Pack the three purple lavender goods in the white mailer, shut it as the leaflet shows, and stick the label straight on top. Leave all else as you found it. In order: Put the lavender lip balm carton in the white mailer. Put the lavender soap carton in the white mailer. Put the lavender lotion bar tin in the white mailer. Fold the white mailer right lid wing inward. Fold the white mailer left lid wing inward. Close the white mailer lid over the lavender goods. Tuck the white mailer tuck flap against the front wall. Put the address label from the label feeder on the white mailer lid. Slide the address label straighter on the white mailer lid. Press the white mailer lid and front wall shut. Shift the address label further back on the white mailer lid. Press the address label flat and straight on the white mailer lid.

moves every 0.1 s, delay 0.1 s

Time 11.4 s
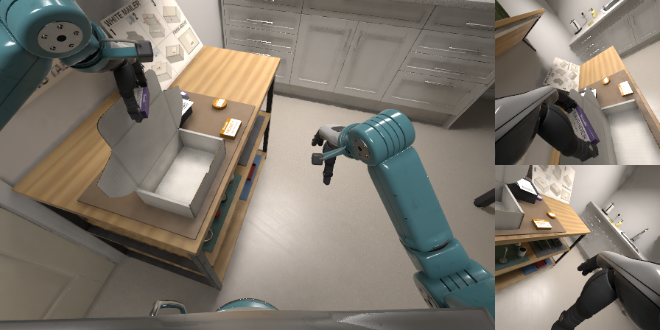C554 R546614336500600500498500600096t515488623i521606624m504606625e583603262 L449574342500600500522500402070t516495625i521410626m504410625e395560289

L515553501500482499500e513507506
L511554502500482500500e517517504
L507554503500481500500e519525500
L503554503501481500500e519527498
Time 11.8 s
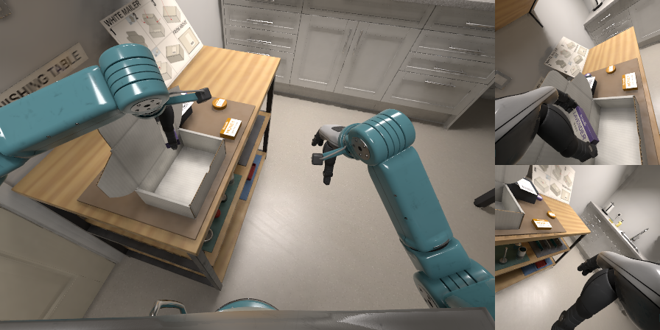C554 R546614336500600500498500600096t515488623i521606624m504606625e583603262 L456596342500600499547499412070t515495624i521410626m505410625e401563292

L500555503501481500500e518526496
L499551504500483500500t501486500
L499531502500489500500
L500511500
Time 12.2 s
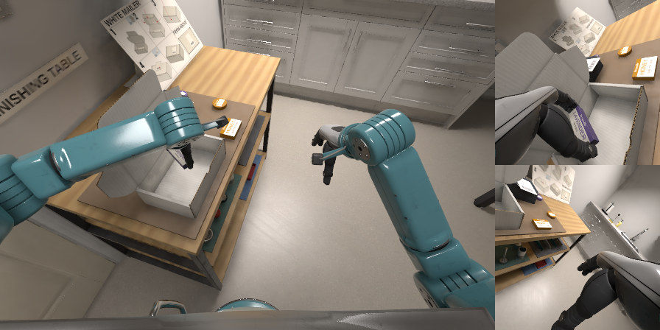C554 R546614336500600500498500600096t515488623i521606624m504606625e583603262 L456619344500600499570500428070t515495624i521410626m505410625e409574291

hold
hold
L500520501
L500541501
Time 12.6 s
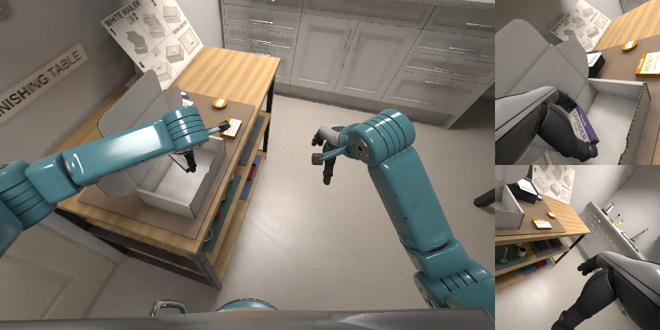C554 R546614336500600500498500600096t515488623i521606624m504606625e583603262 L456622344500600500572500431070t515495625i521410626m505410625e411577290

L499550500t502485500i499507500
L500546499e507514492
L500534499e505509495
L500520500t501489500i499506500m500505500
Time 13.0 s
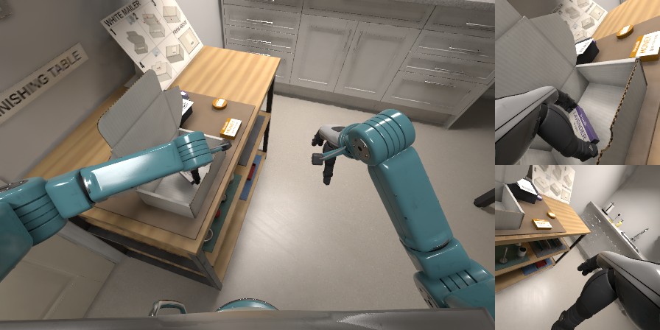C554 R546614336500600500498500600096t515488623i521606624m504606625e583603262 L456640344500600499572500431070t516495625i521410626m505410625e413582287

L500509500t500497500i500502500m500502500
Lt499501500i500499500m500499500
Lt499501500m500498500
Lt499501500i500498500m500498500
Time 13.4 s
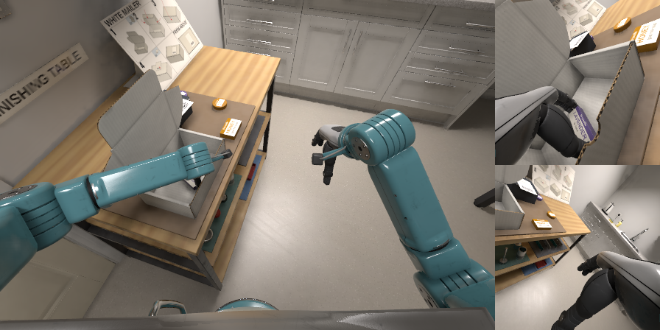C554 R546614336500600500498500600096t515488623i521606624m504606625e583603262 L456645344500600500572500431074t516497625i521408626m504409625e414584286

Lt500502500i500498500m500497500
Lt500506500i500494500m500493500
Lt500507500m500492500
Li500497500m500492500
hold
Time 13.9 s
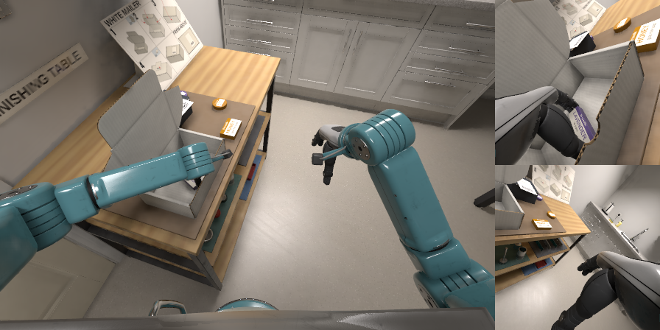C554 R546614336500600500498500600096t515488623i521606624m504606625e583603262 L456645344500600500572500431086t516503625i521402626m504402625e414584286

hold
hold
L500477500
L500455500t499503500i500496500m500496500
L501445500500501500500t500508498i500493499m500494500e490480510
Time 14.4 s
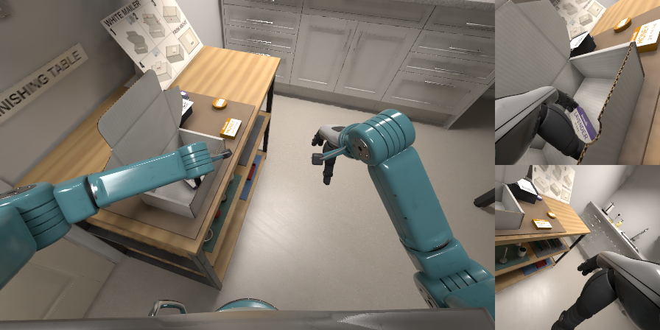C554 R546614336500600500498500600096t515488623i521606624m504606625e583603262 L456642344500600500572500431089t516505625i521403626m504399625e414583286

L502446499500502500500i500493498e492479511
L507446498500505499500t500504499i500496499m500498500e494479511
L510446497500509499500e495480511
L510446498500511498500e495479510
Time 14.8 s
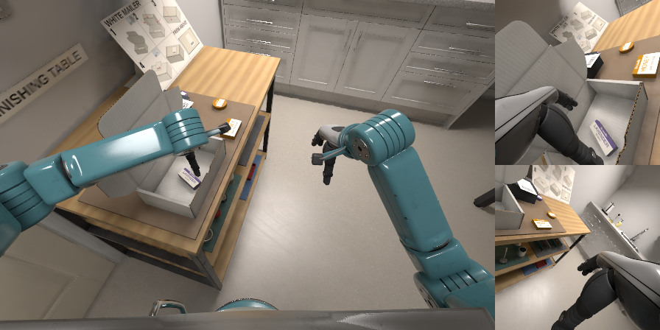C554 R546614336500600500498500600096t515488623i521606624m504606625e583603262 L457619344501600501569500428096t515512623i521395624m504393625e410575291

L508446499500512498500e492471511
L503446501500513498500e485458511
L498446502500515498500e479449508
L492447504500516498500e477452501
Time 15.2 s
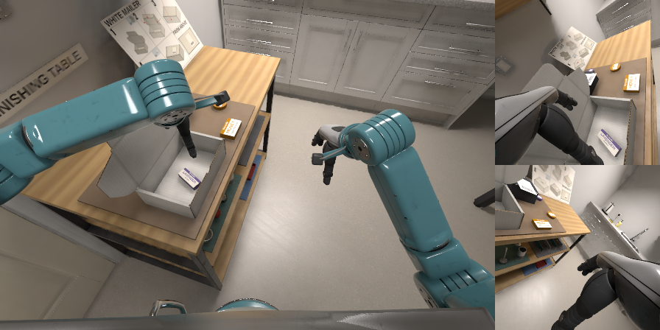C554 R546614336500600500498500600096t515488623i521606624m504606625e583603262 L461596343504600501556499417096t515512623i521394624m504394625e406562295

L486449507500516497500e475463493
L477453511500517496500
L469459515501518497500
L461470518501518497500
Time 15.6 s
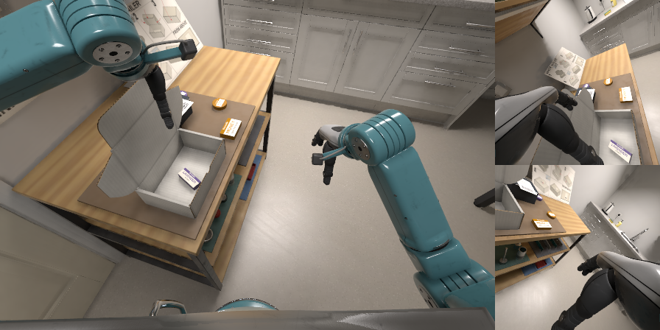C554 R546614336500600500498500600096t515488623i521606624m504606625e583603262 L455575346508600500534498406096t515512623i521394624m504394625e395545293

L456482521501518497500
L454498523501516497500
L455512523501514497500
L459525523501512498500
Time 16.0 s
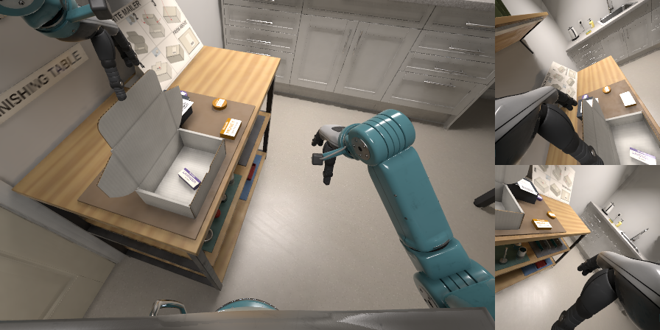C554 R546614336500600500498500600096t515488623i521606624m504606625e583603262 L438566354512599499509498400096t515512623i521394624m504394625e384543283

L464534521501511499500
L471542519501509499500
L477547517501507499500
L483550515501505499500
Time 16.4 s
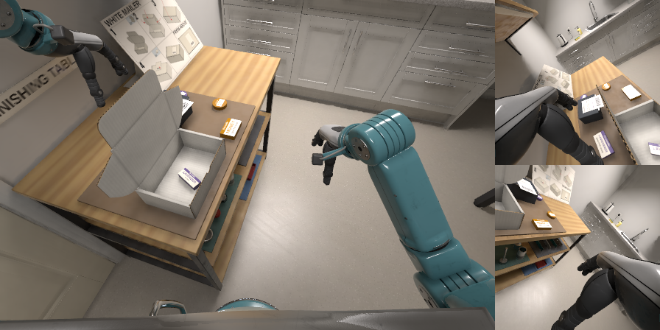C554 R546614336500600500498500600096t515488623i521606624m504606625e583603262 L423580363515599497492499400096t515512623i521394624m504394625e380549278

L488551513501504499500
L492553511501504500500
L495554510501503500500
L499554509500502500500
